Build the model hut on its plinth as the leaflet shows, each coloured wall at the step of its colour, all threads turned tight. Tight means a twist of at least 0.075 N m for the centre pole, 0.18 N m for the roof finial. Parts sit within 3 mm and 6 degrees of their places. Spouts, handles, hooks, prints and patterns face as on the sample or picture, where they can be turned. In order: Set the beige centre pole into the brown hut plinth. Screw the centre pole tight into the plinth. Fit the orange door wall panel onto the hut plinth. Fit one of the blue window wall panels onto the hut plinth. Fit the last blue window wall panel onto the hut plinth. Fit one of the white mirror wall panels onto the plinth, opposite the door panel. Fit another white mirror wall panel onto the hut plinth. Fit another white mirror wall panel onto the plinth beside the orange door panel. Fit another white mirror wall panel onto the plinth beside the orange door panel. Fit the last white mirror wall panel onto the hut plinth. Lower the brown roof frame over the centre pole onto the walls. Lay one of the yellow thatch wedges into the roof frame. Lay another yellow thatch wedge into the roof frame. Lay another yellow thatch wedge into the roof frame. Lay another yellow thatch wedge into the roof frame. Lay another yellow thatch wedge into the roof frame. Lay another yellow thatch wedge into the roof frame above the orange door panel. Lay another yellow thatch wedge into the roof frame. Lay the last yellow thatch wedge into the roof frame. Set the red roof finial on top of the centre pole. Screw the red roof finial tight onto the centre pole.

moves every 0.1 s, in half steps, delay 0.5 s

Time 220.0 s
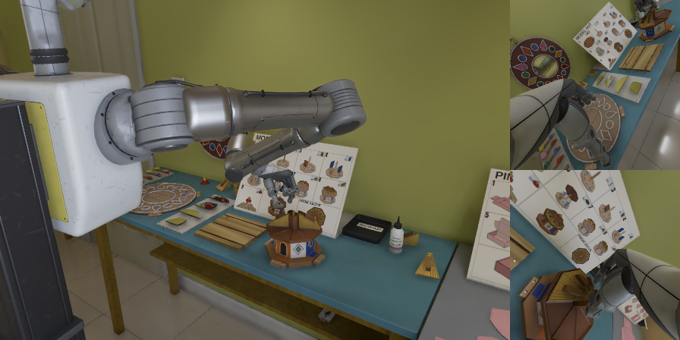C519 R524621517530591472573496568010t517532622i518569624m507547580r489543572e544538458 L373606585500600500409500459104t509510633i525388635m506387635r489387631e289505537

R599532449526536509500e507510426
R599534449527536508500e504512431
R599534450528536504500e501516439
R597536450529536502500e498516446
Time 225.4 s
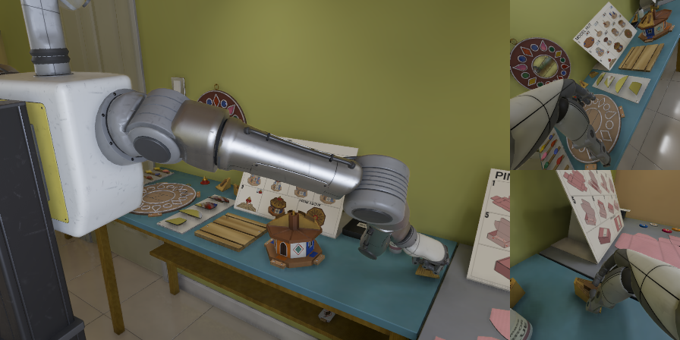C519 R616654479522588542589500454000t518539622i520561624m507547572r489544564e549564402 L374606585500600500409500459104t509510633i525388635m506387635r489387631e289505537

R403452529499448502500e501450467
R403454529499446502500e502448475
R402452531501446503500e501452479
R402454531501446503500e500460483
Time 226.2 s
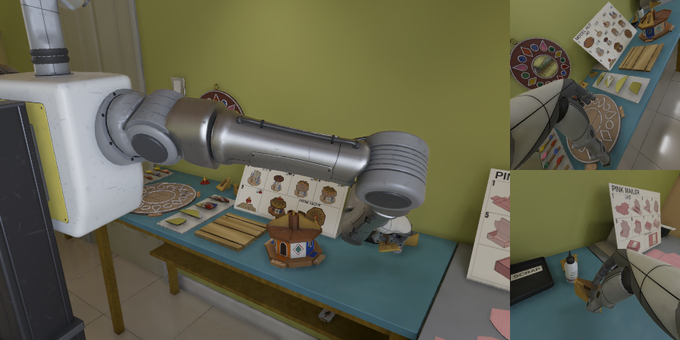C519 R589638487500589546600499501000t518539622i520561624m507548568r489546560e549548388 L374606585500600500409500459104t509510633i525388635m506387635r489387631e289505538

R401452532501446503500
R413474528499454502500
R438510520500466500500
R464536511502480501500
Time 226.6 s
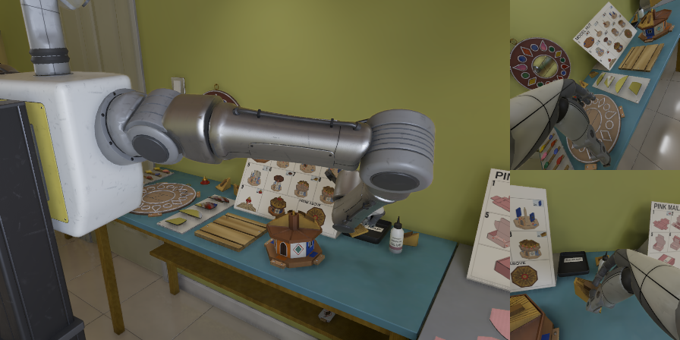C519 R565627495480589541590500544000t518539622i520561624m507548568r489546560e549540385 L374606585500600500409500459104t509510633i525388635m506387635r489387631e289505538

R486540503501490503500
R496528499
R499512497500500500500
hold
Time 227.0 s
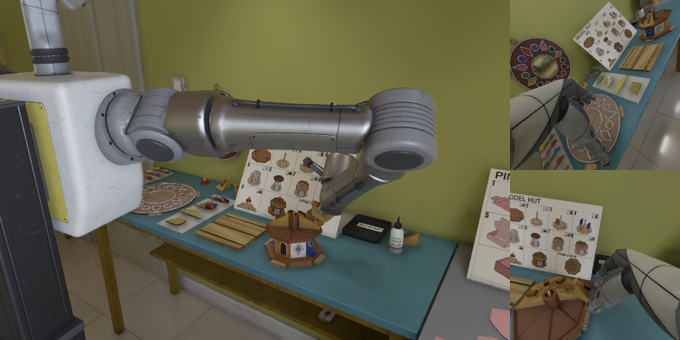C519 R547619500467589532570500571000t518539622i520561624m507548568r489546560e551534388 L374606585500600500409500459104t509510633i525388635m506387635r489387631e289505538

hold
R498498499
R498498499500502500500
R498498499502506501500
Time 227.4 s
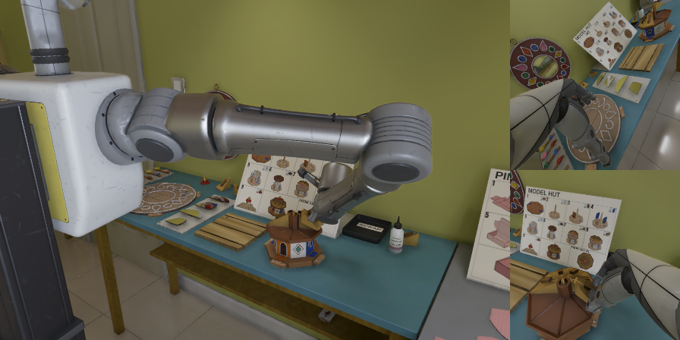C519 R540627503462588528560500580000t518539622i520561624m507548568r489546560e551540391 L374606585500600500409500459104t509510633i525388635m506387635r489387631e289505538

R496498499502508501500
R495500496502508501500
R494502498502508501500
R493506502502508501500
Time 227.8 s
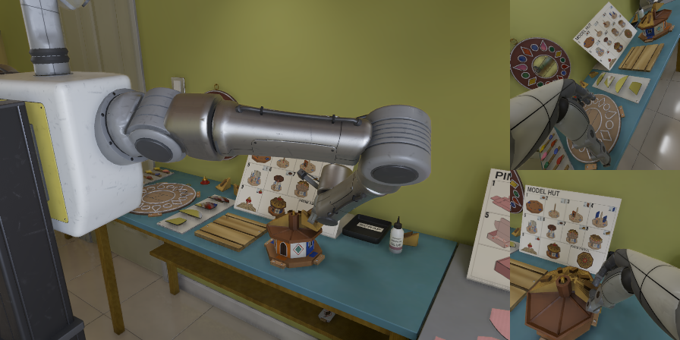C519 R540627502463589528560500580000t518539622i520561624m507548568r489546560e551541391 L374606585500600500409500459104t509510633i525388635m506387635r489387631e289505538

R490512505
R487520508
R487524508500502500500
R490520503
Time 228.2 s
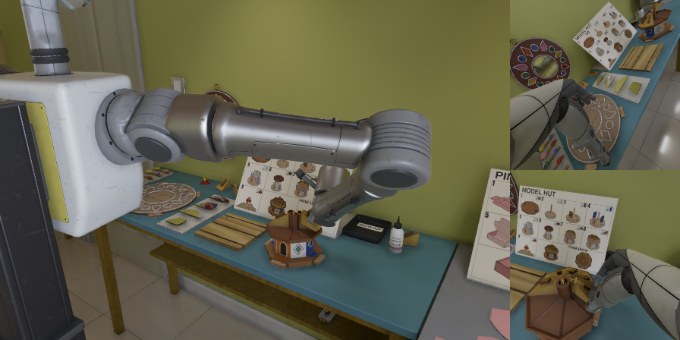C519 R540627503464588530564500577000t518539622i520561624m507548568r489546560e551542390 L374606585500600500409500459104t509510633i525388635m506387635r489387631e289505538

R496510499
hold
hold
hold
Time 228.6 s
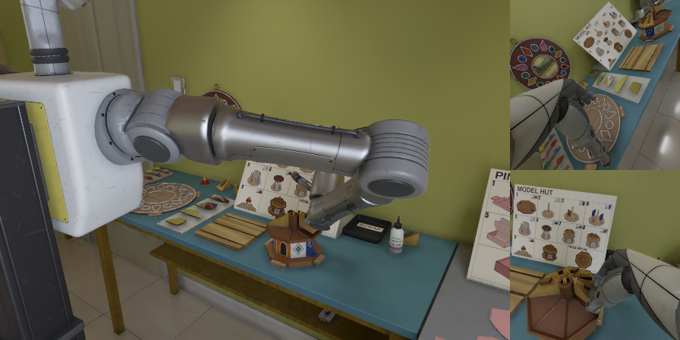C519 R538629504465588532567500574000t518539622i520561624m507548568r489546560e550547391 L374606585500600500409500459104t509510633i525388635m506387635r489387631e289505538

Rt500504499i500495498
Rt500499500i500499500
Ri500501500
R498500499
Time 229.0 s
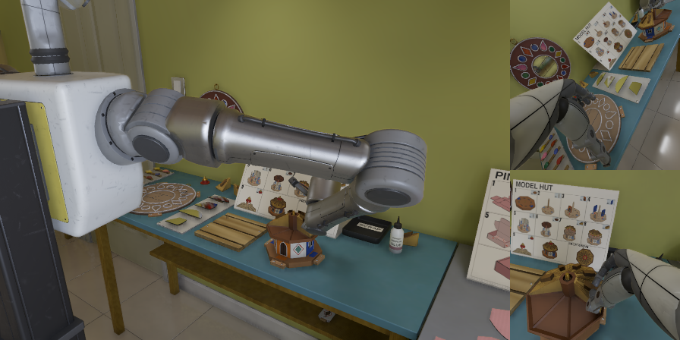C519 R537633504465588533568500574000t518539622i520561624m507548568r489546560e550550391 L374606585500600500409500459104t509510633i525388635m506387635r489387631e289505538

Rt500500499i500501500
Rt500499500i500501500
Rt499495500i500506500m500500501r500500501
Rt499494500i499508499m500499506r500498505
Rt499496500i498508499r500499506
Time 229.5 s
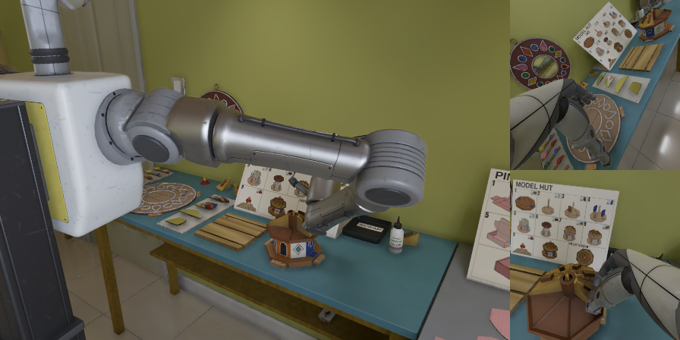C519 R537633505465588532568500574002t517537622i519562624m507548568r489546560e550550391 L374606585500600500409500459104t509510633i525388635m506387635r489387631e289505538

Rt500499500i499502500m500500507r500499506
Rm500500506r500499506
Ri500498500m500500505
R504490495m500500503r500500503
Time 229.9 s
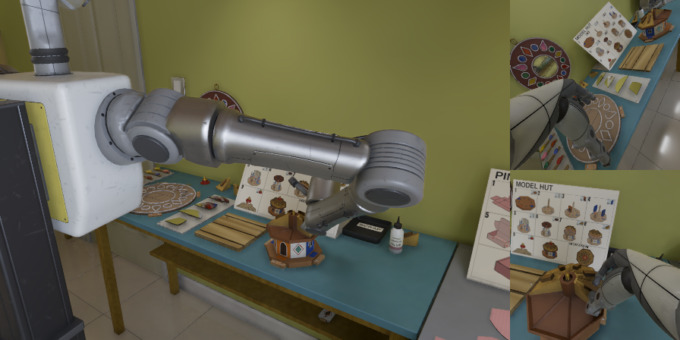C519 R536633505465588533568500574006t517534622i519566624m507548568r489545561e550550391 L374606585500600500409500459104t509510633i525388635m506387635r489387631e289505538

R507478492i500499500m500500502
R517468506495500492500
R528466534481502481500e519450564
R537468558472504471500e522448597
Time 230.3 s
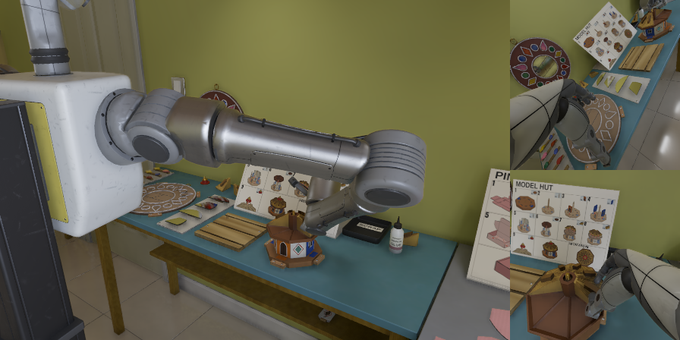C519 R536633505465588532568500574010t517532622i518570624m507547578r489543569e550550391 L374606585500600500409500459104t509510633i525388635m506387635r489387631e289505538

R536476570466504464500e517460617
R530482564467502467500
R520486545475502476500
R511490523486502484500
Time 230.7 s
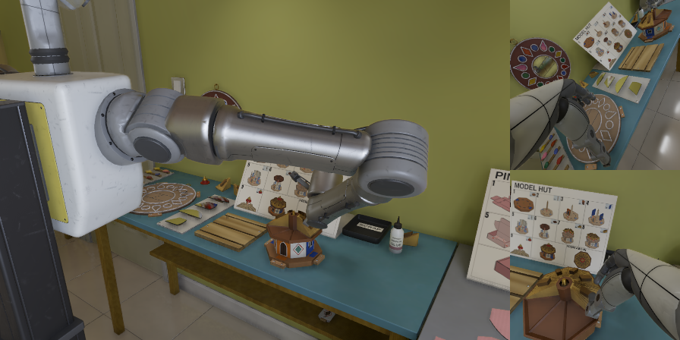C519 R540629505469590530568499574010t517532622i518569624m507547580r489544571e551546392 L374605584500600500409500459104t509510633i525388635m506387635r489387631e289505538

hold
R500498500499500497500
hold
hold
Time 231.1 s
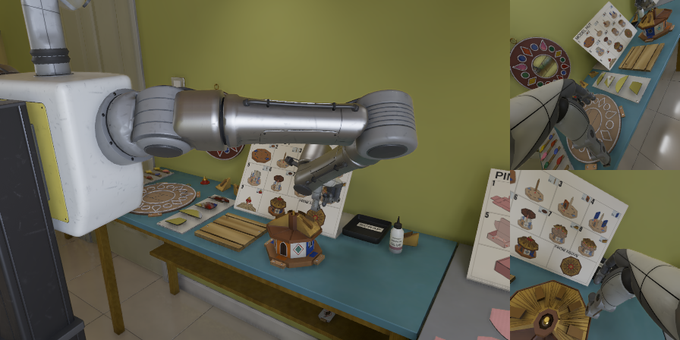C519 R547625517488599511569500572010t517532622i518569624m507547580r489544571e554538413 L374606585500600500409500459104t509510633i525388635m506387635r489387631e289505538

hold
hold
R501498496
hold
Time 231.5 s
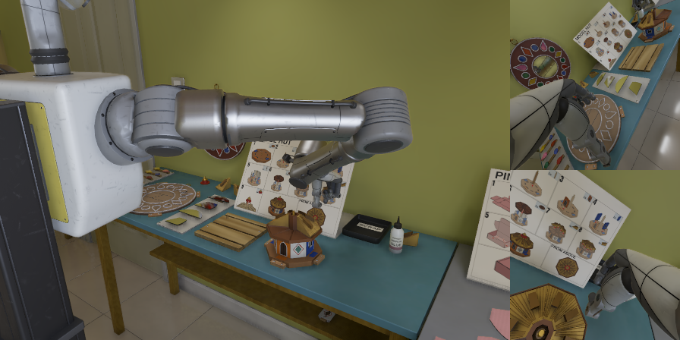C519 R549624520495600505570500572010t517532622i518569624m507547580r489544571e554537419 L374606585500600500409500459104t509510633i525388635m506387635r489387631e289505537

hold
hold
B500497500
R499500497 B500487500
R501500496 B500473500
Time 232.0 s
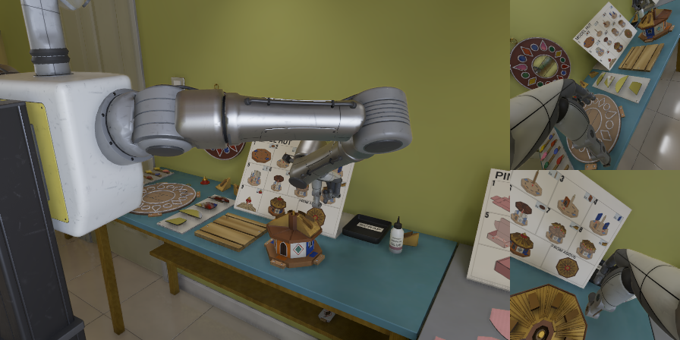C519 R549624520495600505569500572010t517532622i518569624m507547580r489544571e554537420 L374606585500600500409500459104t509510633i525388635m506387635r489387631e289505537

B500460500
B500450500
B500442500
B500438500
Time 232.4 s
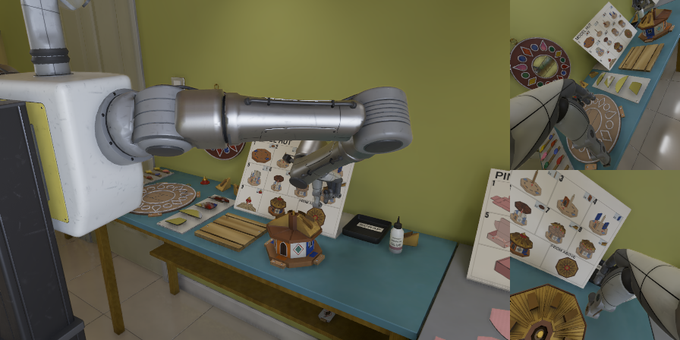C519 R549624520495600505570500572010t517532622i518569624m507547580r489544571e554537419 L374606585500600500409500459104t509510633i525388635m506387635r489387631e289505537

B500439500
B500443500
B500450499
B500460499
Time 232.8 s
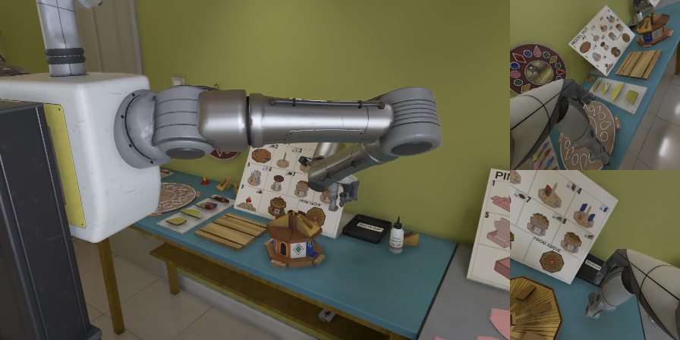C519 R563624512495600505570500572010t517532622i518569624m507547580r489544571e568537411 L387606577500600500409500459104t509510633i525388635m506387635r489387631e303505529

B500472500
B500486500
hold
hold
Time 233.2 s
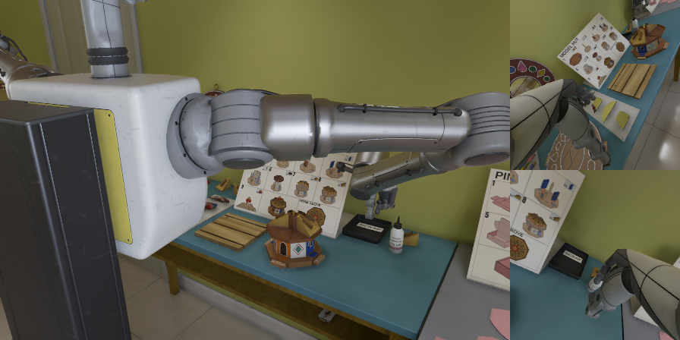C519 R586625498495600505570500572010t517532622i518569624m507547580r489544571e590537398 L410606563500600500409500459104t509510633i525388635m506387635r489387631e325505516

hold
hold
hold
hold
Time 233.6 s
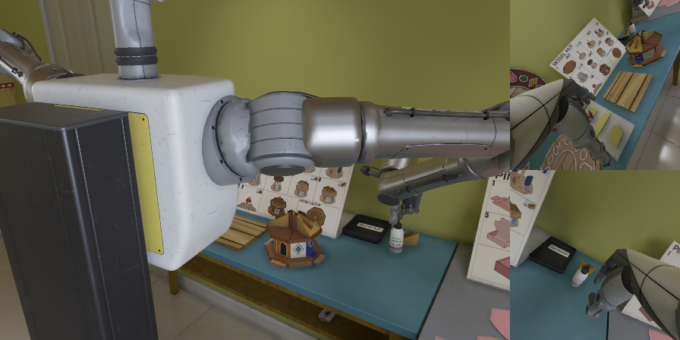C519 R597625491495600505570500572010t517532622i518569624m507547580r489544571e601537391 L422605556499600500409499459104t509510633i525388635m506387635r489387631e336505509

hold
hold
R510502512
R528510527t500501500i500499500
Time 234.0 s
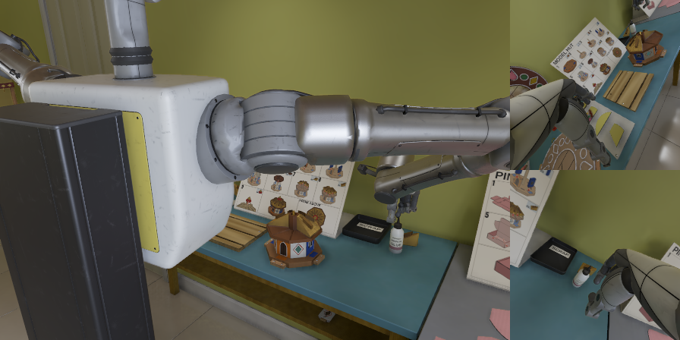C519 R596624492495600505570500572010t517532622i518569624m507547580r489544571e601537391 L420606557500600500409500459104t509510633i525388635m506387635r489387631e336505509

R549518547t500504499i500496498m500500499r500500499
R564526564t500501500i500499500m499500500r500500501
R573528575t500503499i500497499m500500499r500500499e487524576
R574530578t500499501i500500501m500500501r500500501e482526585
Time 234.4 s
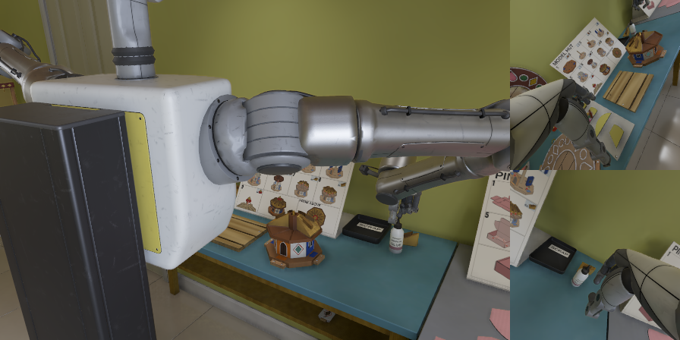C519 R596624492495600505570500572010t517532622i518569624m507547580r489544571e601537391 L421606557500600500409500459104t509510633i525388635m506387635r489387631e336505509

R567538569
R551548552
R530548530
R512538509
